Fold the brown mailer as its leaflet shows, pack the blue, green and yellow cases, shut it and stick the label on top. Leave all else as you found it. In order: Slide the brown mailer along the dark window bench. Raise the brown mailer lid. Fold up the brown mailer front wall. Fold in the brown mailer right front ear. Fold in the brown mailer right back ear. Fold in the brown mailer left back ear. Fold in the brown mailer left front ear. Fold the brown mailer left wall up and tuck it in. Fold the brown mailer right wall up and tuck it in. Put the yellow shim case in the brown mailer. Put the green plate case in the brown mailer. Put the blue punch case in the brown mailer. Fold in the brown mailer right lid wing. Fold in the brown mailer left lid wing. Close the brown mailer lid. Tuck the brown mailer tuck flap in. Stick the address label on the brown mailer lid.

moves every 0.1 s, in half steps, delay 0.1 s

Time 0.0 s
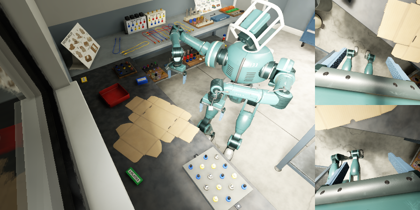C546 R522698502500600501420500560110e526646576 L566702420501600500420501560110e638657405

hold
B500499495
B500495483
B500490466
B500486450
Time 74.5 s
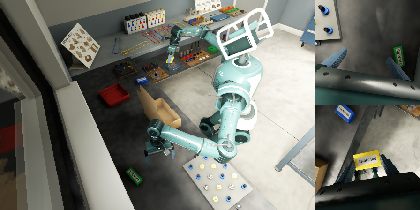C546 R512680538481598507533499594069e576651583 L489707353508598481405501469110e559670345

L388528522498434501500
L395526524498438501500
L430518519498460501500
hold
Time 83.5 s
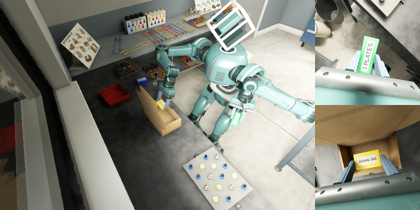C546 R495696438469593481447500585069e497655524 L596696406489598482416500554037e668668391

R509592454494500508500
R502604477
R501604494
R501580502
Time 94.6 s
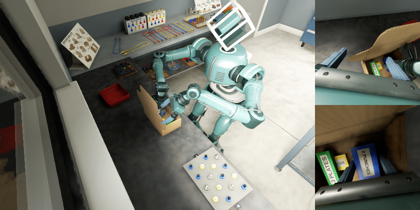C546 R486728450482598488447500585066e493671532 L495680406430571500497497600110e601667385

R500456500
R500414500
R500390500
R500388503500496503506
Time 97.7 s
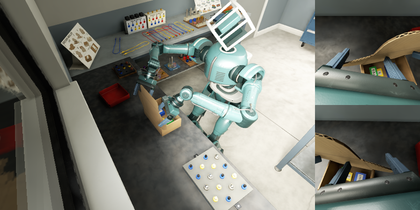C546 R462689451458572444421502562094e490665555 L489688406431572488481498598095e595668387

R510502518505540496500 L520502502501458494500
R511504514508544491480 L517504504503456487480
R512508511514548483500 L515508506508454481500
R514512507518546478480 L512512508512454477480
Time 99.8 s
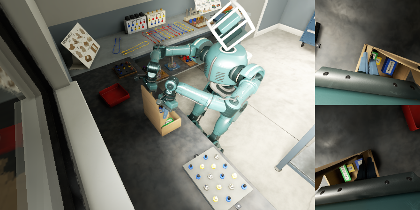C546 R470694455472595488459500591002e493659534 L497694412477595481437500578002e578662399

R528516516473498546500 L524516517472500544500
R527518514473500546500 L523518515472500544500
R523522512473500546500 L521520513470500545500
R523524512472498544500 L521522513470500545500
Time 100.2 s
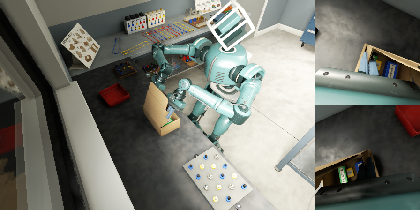C546 R475698458444578471459504591002e490662546 L501697415448578464438495579002e588666391

R522526511472498544500 L517522512470498545500
R520528509475500542500 L516522510473498543500
R515522506480500532500 L511518507478500533500
R511516504487498521500 L507512505485500523500
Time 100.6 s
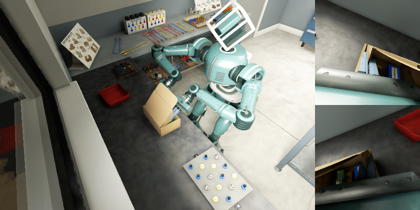C546 R478703460424550459457508590002e489668550 L505703417429551452440492580002e594673388

R507512502488498517500 L501506504487500519500e496488501
R512514498489498515500e501490489 L499508511488500517500e481446508
R513514497489498515500e503434469 L500508513488502517500e465392526
R510508500495498512500e509412464 L504504505490502513500e466386531
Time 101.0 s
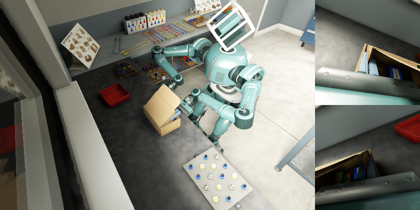C546 R479705461418536455456510589002e489671550 L506705418423537448441490580002e594671388

R507504499498498507500e508444475 L501500502494502508500
Le492478509
L497496500498500501500
hold
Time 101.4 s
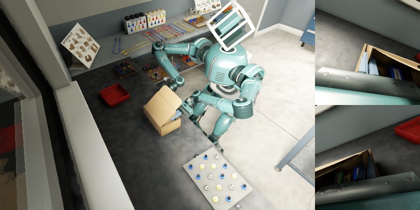C546 R480706461416531455455510589002e491660545 L507706418421532447442490581002e590657392

R504500499
R506500501500498500520
R508498501
R526490515503498495500
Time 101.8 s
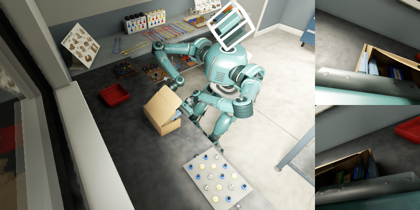C546 R480706461417531454455510589011e491659545 L507706418421533447442490581002e590656392

R556476537508496488500
R554468559515486474500e507452572
R520472574521474459500e515448648
R486476574517470445509
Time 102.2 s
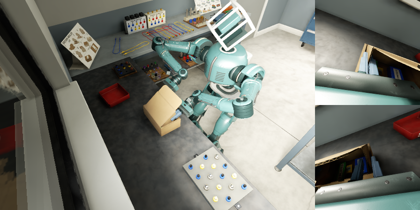C546 R489701469425545452450509586022e491654552 L507706418421533448442490581002e590656392

R473478556501484429500
R470476533487504418520
R470478511476526411500
R474482503473542408518
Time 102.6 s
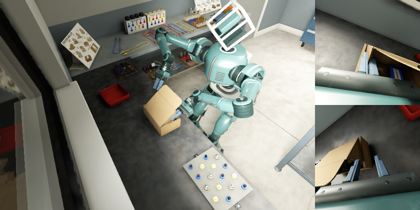C546 R484697479461574445456537582044e497651583 L507706418421533448442490581002e590656392

R479488499475548407500
R477490498477546405517
R478490495478546407500e497518503
R475496489484544405512
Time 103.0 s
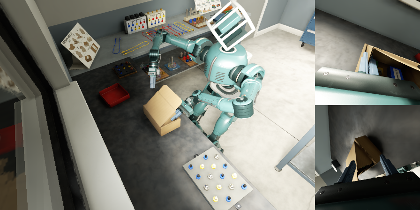C546 R479694479494578438519562576070e498656586 L507706418421533448442490581002e590656392

R475508476497538402500
R475520463506532400508
R476524458510530399500
R474524456511528397508
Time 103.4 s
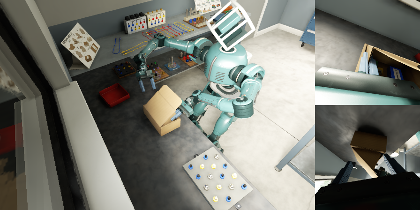C546 R474696474530569434572529563087e494660578 L507706418421533448442490581002e590656392

R473522458513528396500
R473524455514528398509
R472524456513528399500
R475524453511528403507
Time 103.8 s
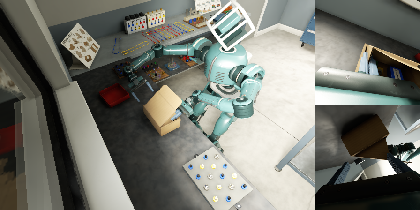C546 R468701465559541430580463546104e489671558 L507706418421533448442490581002e590656392

R484522449511526413500
R502516439508520431500
R530508423504512461500e509522461
R547504422500506487495
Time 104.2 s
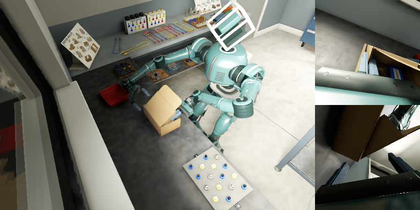C546 R467705453562510422552421532110e491684541 L506706418421533448442490581002e590656392

R547504443495502507500
R531508472491500515500 L501496502497498503520
R514506491 L503496503
L520490512502500499500
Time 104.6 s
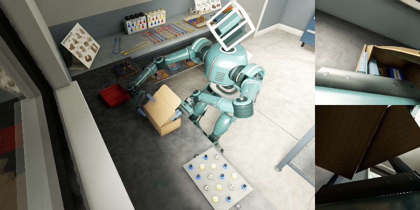C546 R475706443561509421555424534105e492685539 L507705418421532447442490581008e590656392

L558480527508504488500
R501502502498500504484 L583468525515512474500
R501508502493500514500 L573472492522526464500
R503514500488500520500 L555482457527536460500
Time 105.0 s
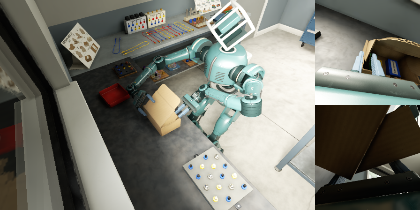C546 R475706443561509421556425535095e492685539 L518701422423545455446491584022e597652389

R503518500488500523489 L547486453533538458489
R504518502486500524500 L542488491538526458500
R503520503486500527500 L536490528542514453500e523496499
R503520503484500528490 L535498549545506445489e480506498
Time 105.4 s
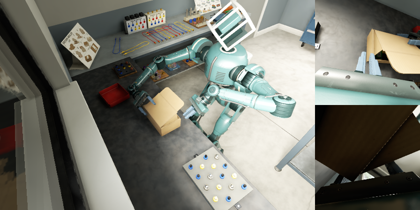C546 R476708443559510420567438541079e492687541 L528697417434573486461482590011e626648384

R501520504483500532500 L543502558550506435500
R503520503484500528495 L533500569549506439500
R503512503 L498498579530506465500
R501508502500500503500 L466504585
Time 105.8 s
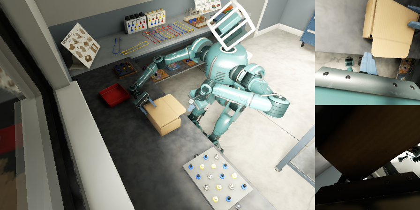C546 R477711443557512419577457547066e492688544 L534697429468593516455470584000e619647384

L452508586500500497500e413474533
L449508586e414472540
R501504502 L448506584e416476543
L449506586e419482546
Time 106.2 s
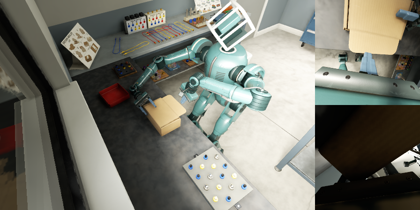C546 R477711443557512418577456547066e492689545 L524698447470594517455470584000e602643390

L451506585501500502500e423486551
L458506571
L476502540
hold
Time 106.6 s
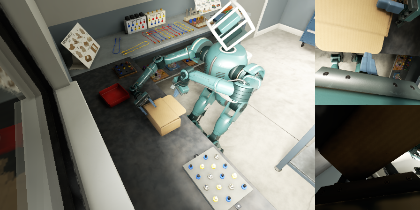C546 R477711443557512418577456547066e492688545 L515699463470594518455470584000e586640400

hold
hold
R500504503 L496544508
R500504503502498499500 L493586516
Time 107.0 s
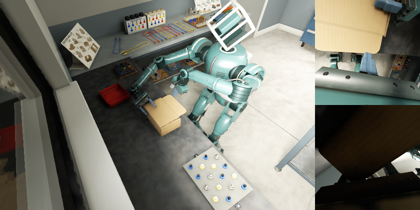C546 R477711443557512418577456547066e492688545 L515699463469594518455469584000e585640401

R500504503 L497598515503500495500
L502582509505498491500e477536503
R501500502503500497500 L505576503505500491500
R500498500506500492504 L505576503
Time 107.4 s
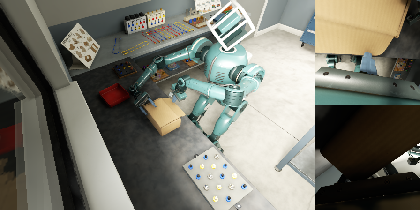C546 R477712444557512419576455547066e492689545 L514717466473594520453469583000e579647402

R500496500510500484500 L495548497500500500500
R500492500513500479506 L483510488496500508500
R500490500515500477500 L473482483495500509500
R500490500515498477506 L467468478
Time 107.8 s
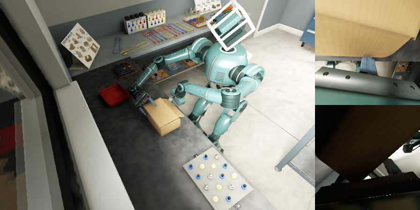C546 R476711444558512419570443542076e492688544 L513725465472594519455469584000e577652402

R503488500514498476500 L467458478500498500500
R503490500514498476507 L471454480505498496500
R506488501512498477500 L476452483505500493500
R504490499513498479511 L477450485507500489500
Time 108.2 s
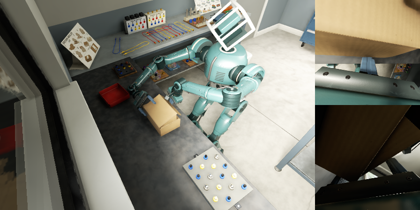C546 R476709444560510420560429536090e492687542 L507717462473594520454469583000e577650403

R504486499513498479500 L483450488508500488500
R502486499512498480500 L483454488507500489500
R502490499 L469470481505500493500
R503496500498498501484 L460484476
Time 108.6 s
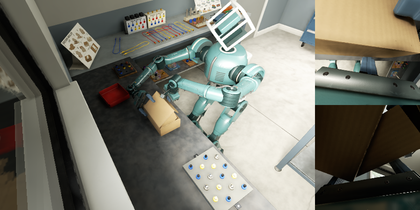C546 R476707443561509421550418530102e492686541 L504708459481595524451469582000e576650404

R503508500488498517500 L469496481498500504500
R506524501483498530479e499502506 L488498492495500509500e503490500
R507530502481498534500 L503500500492500512500e512482495
R505528503482498535491 L512494505491498515500
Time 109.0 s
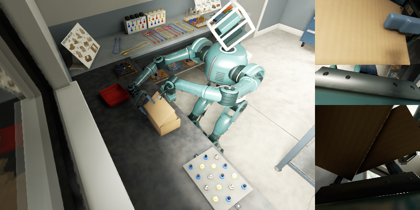C546 R476707443560509420559428536077e492686541 L499708457478595523452469582000e575650405

R504520502484498531500 L531488519493498514500
R504516502486500527495 L547478523493500511500
R501514502490504519500 L554472510
R503514503493504514496 L552470491e543472477
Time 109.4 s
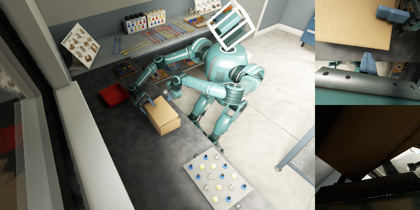C546 R476710443558511419571445544067e492687543 L507705460470594517455470584000e579645403

R503514503486500527500 L550470479
R504516502477496542500 L546472478
R504512502483496532500 L530482486
hold
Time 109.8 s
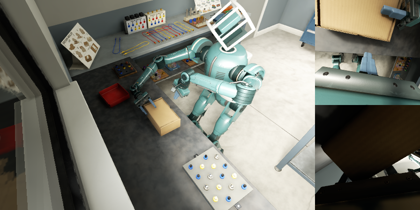C546 R477712444555512418580466549063e492689546 L517699457470594517455470584000e588641398

R501512502499498506500
hold
hold
R503512503
R504512505 B501501499
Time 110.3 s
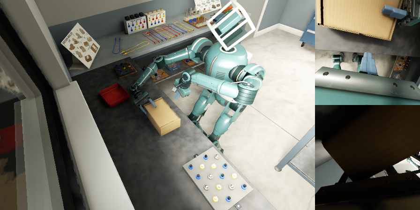C546 R477711444555512418581468550063e492689546 L517699457470594518455470584000e590640398

R509512508503498503500 B504503498
R512512511 B507505496
R516512513503496503500 B509506495
R518512516 B511507495
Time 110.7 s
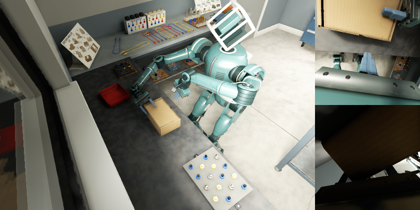C546 R477711444555512417581468549063e491689547 L516699455470594518455470584000e588640396

R518512519501496504500 B512508495
R520512518 B512508494
R518512516503496503500 B511507494
R517512514501496502500 B510507495
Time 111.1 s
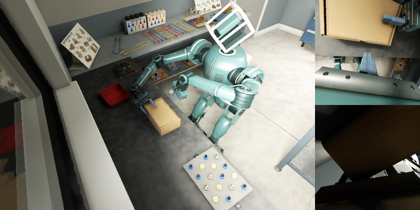C546 R477711444555512417581468549063e489689549 L513699452470594518457470585000e584640391

R513512513 B508506496
R510512510501498504500 B506504497
hold
hold
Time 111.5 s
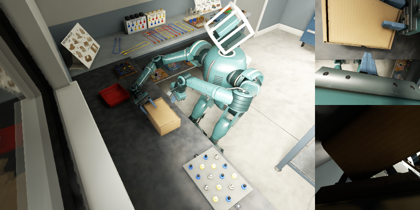C546 R477711444555512418581468550063e488689549 L511699449471594519458470585000e581640388

hold
R493496504512502483511 L509498451505488506510
R485494507521504469519 L520498401507476512508
R484490516 L526498375510468515500
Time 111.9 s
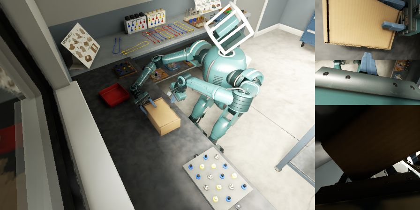C546 R476712444556511418579463548067e488689549 L511699446469593519456468584002e583641385

R489496525503502500512 L529498378510468515503e610526448
R488498533496500508500 L526498380510470515500
R490500532495500509491 L525496379507470515505
R497504521493500511500 L526498378509468514500
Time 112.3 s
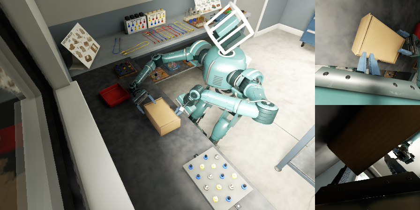C546 R474710449555512417577455545088e488687552 L516698420455587517443457570008e606647374

R503508510491500515490 L525498379510468515500
R507508505491500518500 L525498379510470515500
R504508502491500518500 L526498378509470514505e580532499
R501506502493500511500 L526498380507470515500e571526504
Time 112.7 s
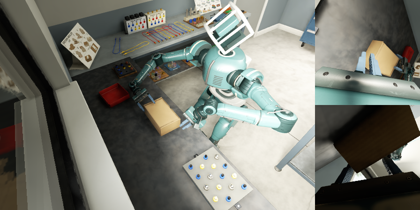C546 R474711452554513417581465547076e489688556 L522698395442581511434446552011e626656370

L526500380507468515503
L525506379510468515500
L525510379510470515500
L523512380510470515500
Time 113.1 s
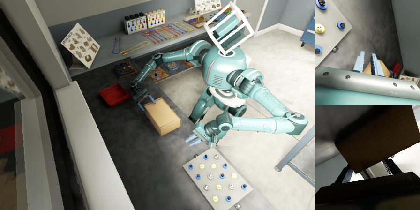C546 R474712452553513416583471548076e489689557 L528698369432574502431436533019e639662371

L523514380510468515505
L525516379510468515500
L524516382507470515503
L524514382507470515500
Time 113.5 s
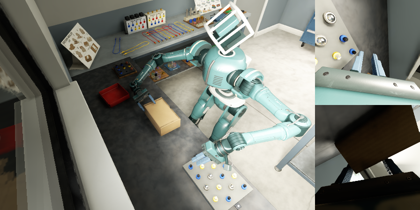C546 R474712452553513416583471548076e489689557 L533701344426566491433427513024e645667372

L523514380510468515500
L523514380510468515500e482496497
L523516380510468515505
L523512380508470516500
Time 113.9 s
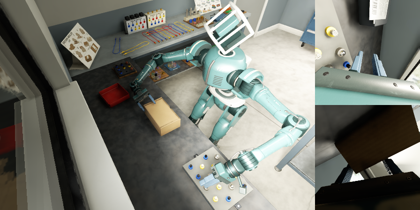C546 R474712452553513416583471548076e489689557 L538704319422559478441420493027e643668372

L524516387509472514500
L514510429505482509500
L504504473
L499500498
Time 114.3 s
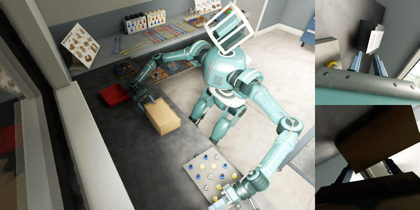C546 R474712452553513416583471548076e489689557 L543707297422553467451415479032e637669370

hold
hold
L498500501500498500500
L493508485
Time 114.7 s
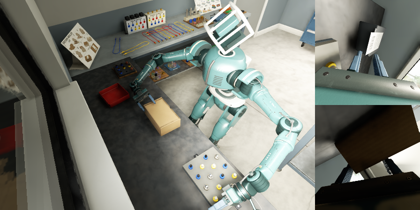C546 R474712452553513416583471548076e489689557 L543707297422553466452415479032e636669370

L483524460500496500500
R500504500 L471530452
L464520465500498500500
L469508481500498500468
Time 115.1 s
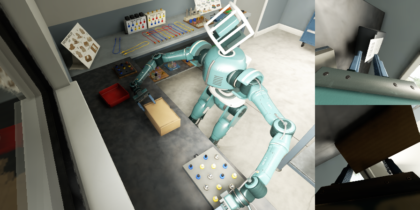C546 R474712452553513416583471548076e489689557 L540710290423553465452415478032e628671369

hold
hold
L500500500
hold
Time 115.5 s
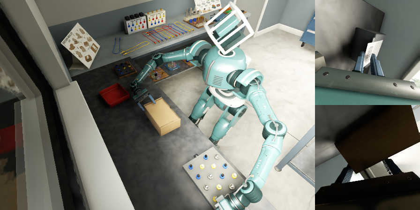C546 R474712452553513416583471548076e489689557 L536711288423553464452415477013e621672368

hold
hold
hold
hold
